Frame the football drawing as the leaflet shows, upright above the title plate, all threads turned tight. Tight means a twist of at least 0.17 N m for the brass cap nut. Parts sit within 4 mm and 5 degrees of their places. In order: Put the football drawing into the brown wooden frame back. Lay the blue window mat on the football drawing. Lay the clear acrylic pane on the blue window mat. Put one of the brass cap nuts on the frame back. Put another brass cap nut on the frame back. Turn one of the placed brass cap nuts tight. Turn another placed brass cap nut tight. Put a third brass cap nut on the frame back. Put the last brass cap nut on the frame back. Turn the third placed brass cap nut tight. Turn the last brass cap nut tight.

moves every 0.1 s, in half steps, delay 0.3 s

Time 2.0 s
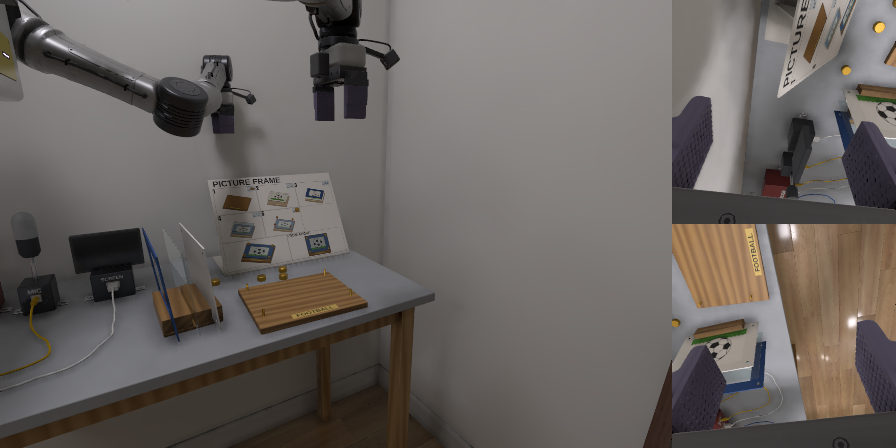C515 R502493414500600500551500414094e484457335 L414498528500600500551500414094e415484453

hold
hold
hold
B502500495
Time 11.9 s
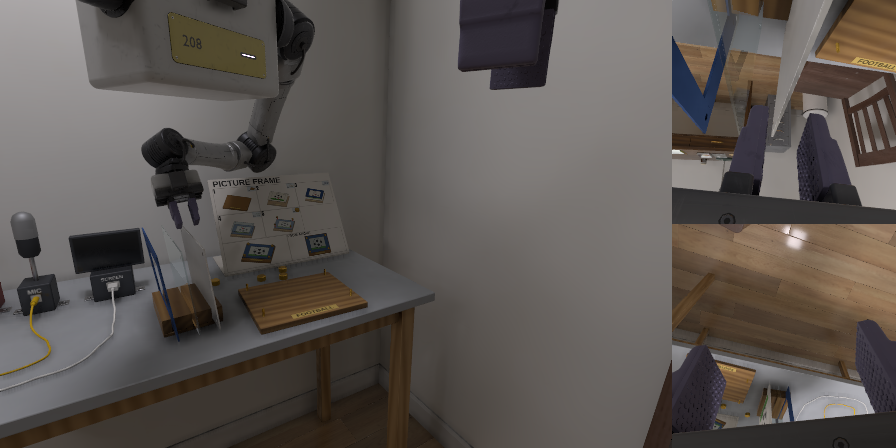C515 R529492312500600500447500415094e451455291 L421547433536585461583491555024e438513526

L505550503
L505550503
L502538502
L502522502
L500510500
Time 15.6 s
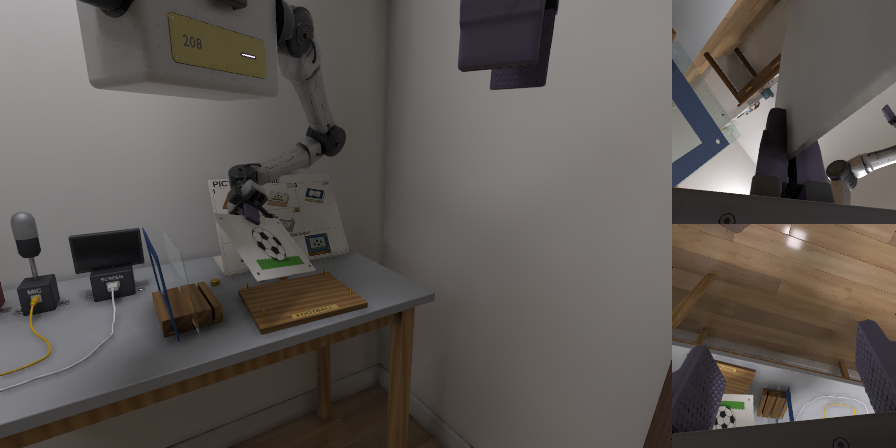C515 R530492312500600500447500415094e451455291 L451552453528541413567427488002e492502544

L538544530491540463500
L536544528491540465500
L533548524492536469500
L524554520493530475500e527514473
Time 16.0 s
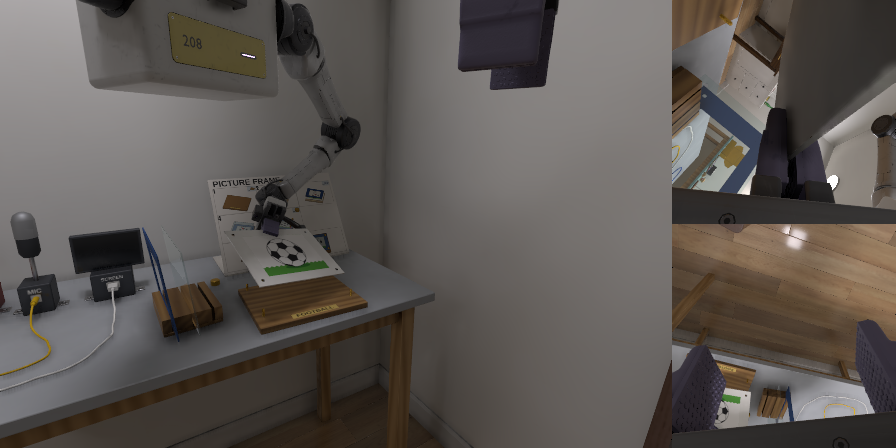C515 R530492312500600500447500415094e451455291 L460562460511530405540411477002e504497543

L514556512495518485500
L507552505499508492500
L500538502499502496500
L500524500
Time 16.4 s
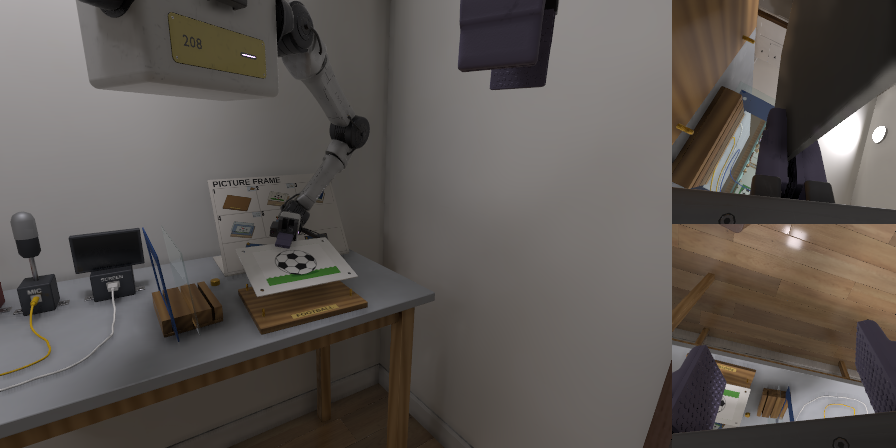C515 R529492312500600500447500415094e451455291 L466572464493524403515404475002e511497540

L500512500
L500504500
hold
hold
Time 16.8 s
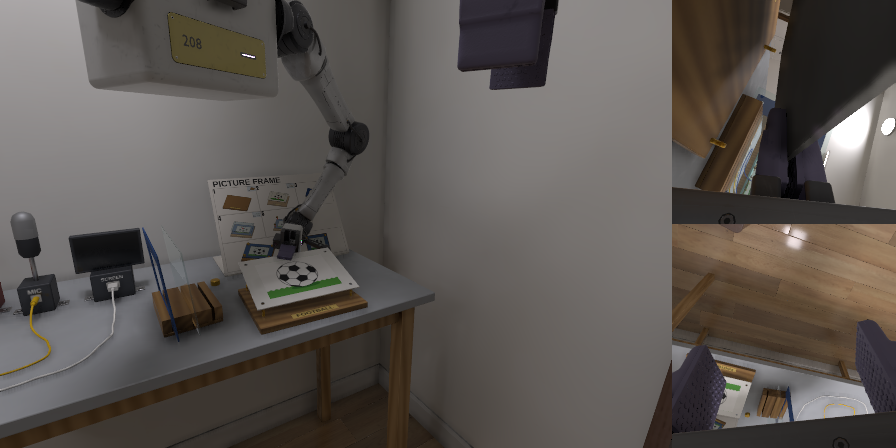C515 R529492312500600500447500415094e451455291 L467579465492524403512404476002e510502536

L502506498
L502512498
L502516498
L500516500
L500516500
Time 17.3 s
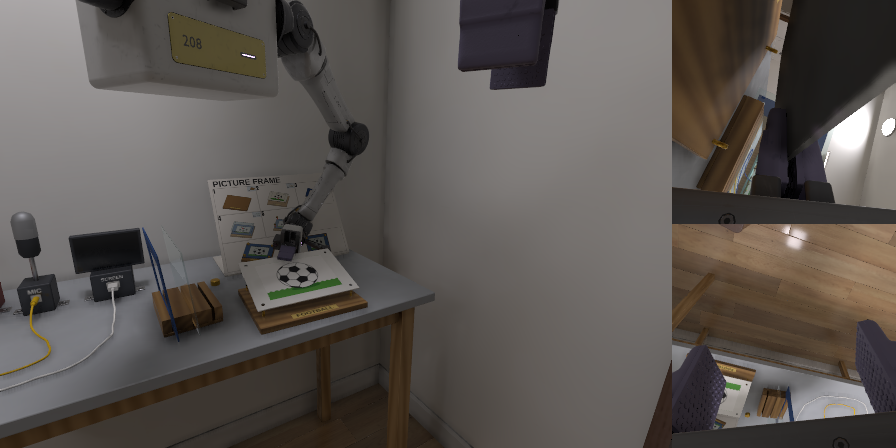C515 R529492312500600500447500415094e451455291 L467580465492524403513404475002e510502535

L500514500
L500508500
hold
hold
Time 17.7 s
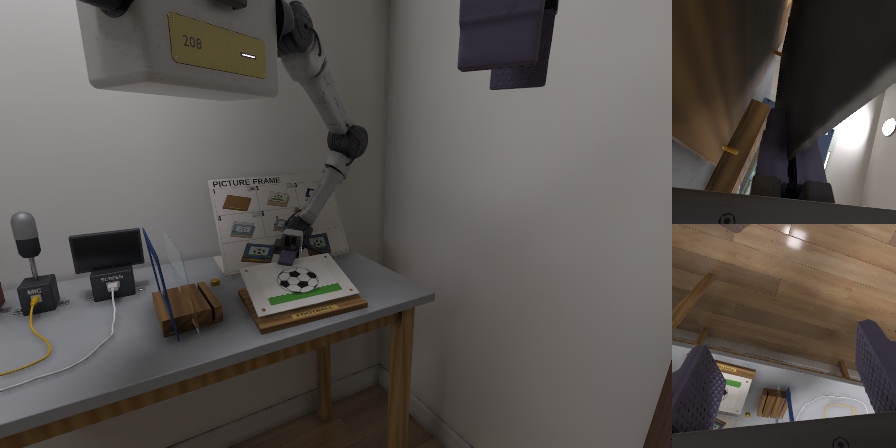C515 R529492312500600500447500415094e451455291 L467583465492524403513404476002e509505534

L500500500500500500522
hold
hold
hold
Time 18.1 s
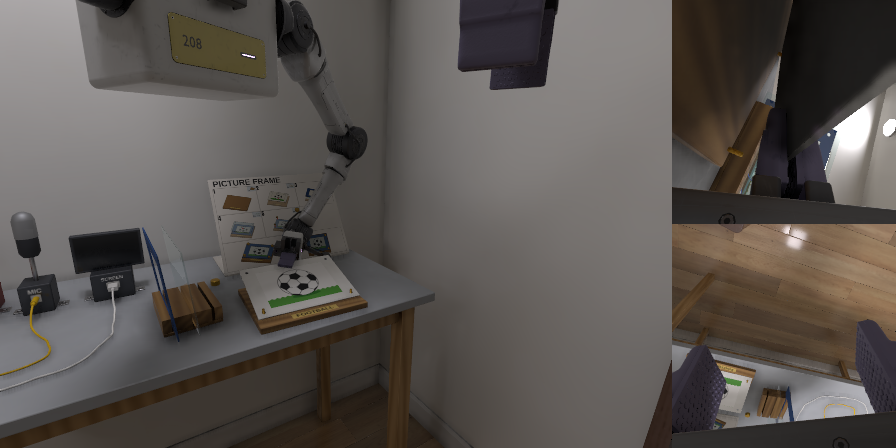C515 R529492312500600500447500415094e451455291 L467584465492524403513404475002e509505533

hold
hold
L498500500502500502500
L495508507512500508500
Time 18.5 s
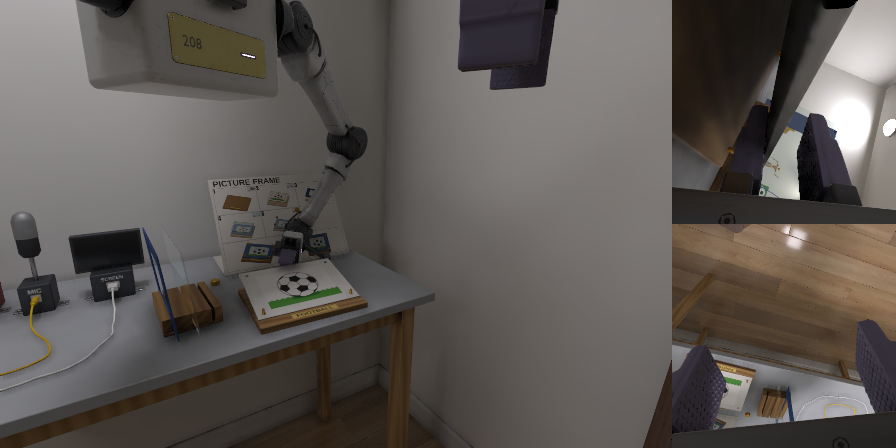C515 R529492312500600500447500415094e451455291 L467584465492524403513404475024e509505533

L493518516525500514500
L490522522532500517500
L488520525531500515500
L486512525522500510500
L488506523511502506500
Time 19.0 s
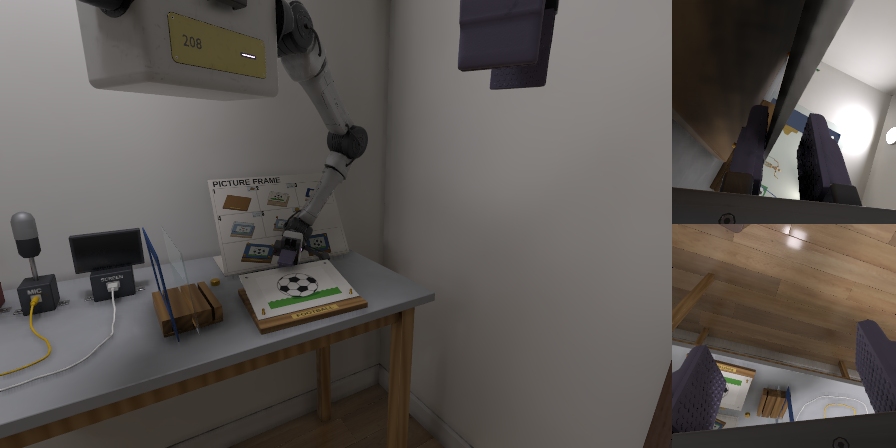C515 R529492312500600500447500415094e451455291 L466586466490531405517407468024e509504534

L490504520
L493502518
L494500511
hold
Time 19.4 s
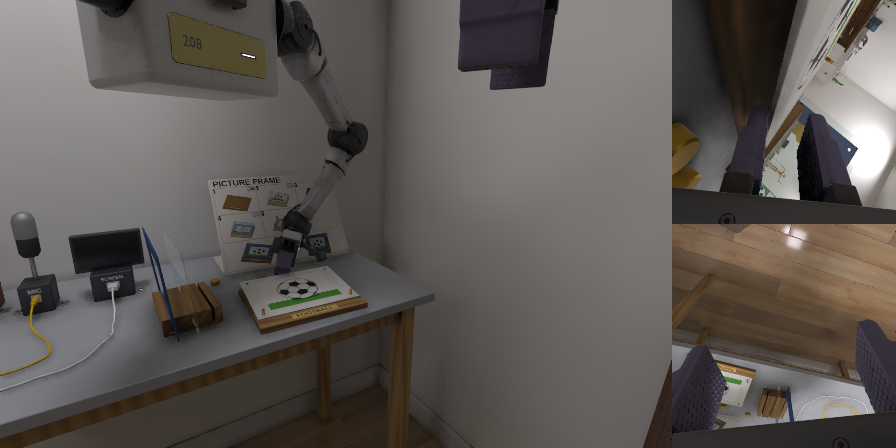C515 R529492312500600500447500415094e451455291 L463589471487545412524415453024e509502537

hold
hold
L498480500500498500500
L496458501502496502500
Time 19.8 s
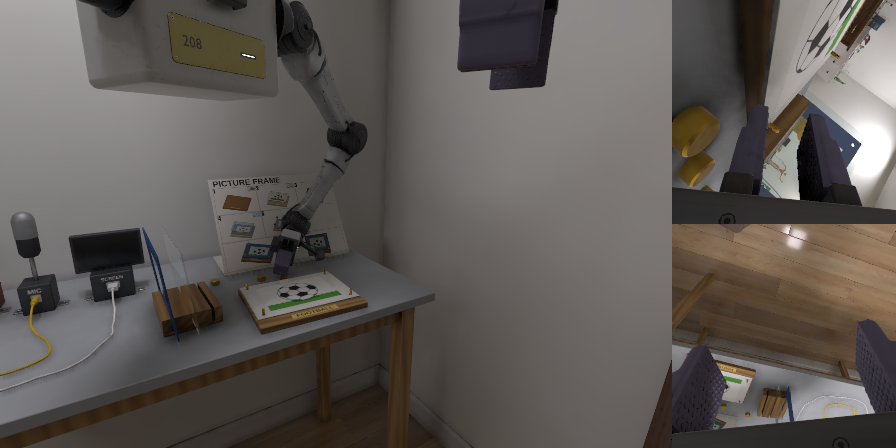C515 R529492312500600500447500415094e451455291 L462589473487545412524415453024e509501537

L482436493504486509500
L468424481503476516500
L451426468504464524500e470490524
L446438461507456527500e458508514
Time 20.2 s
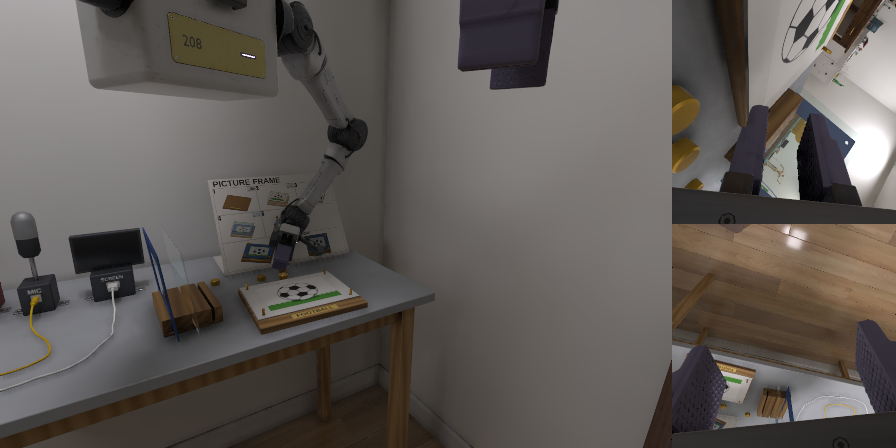C515 R529492312500600500447500415094e451455291 L462584473488546412526416453024e509499539

L443444454507454529500
L440446452507454529500
L440446448507454529500
L437448445507452529500
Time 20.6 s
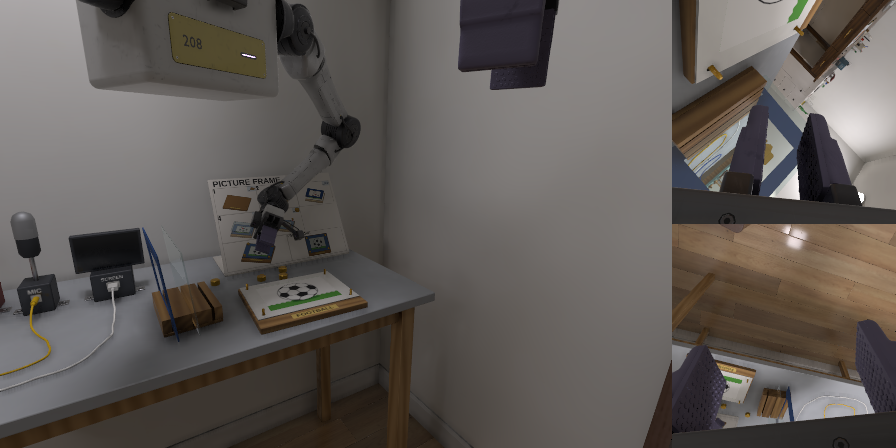C515 R530492312500600500447500415094e451455291 L452570466503549413551424460024e504496544

L435446437505452529500
L433446433505454529500
L432446431507454529500e384544465
L432450431507454529500
